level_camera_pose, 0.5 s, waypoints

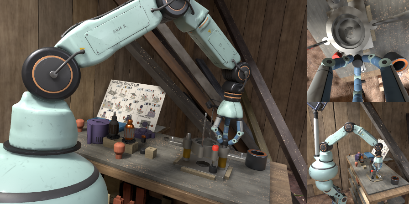R 292 275 845, -1 100 0, 96 1 27, 24, tips 0 -20 145, 17 10 146, -17 9 146. Base. Camera 422, 2 18 98, 100 -9 0
R573569461499600500596501527024t500500500i500500500m500500500 B500500500

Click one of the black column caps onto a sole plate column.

R573566461500600499596500527026t500499499i500500499m500500499
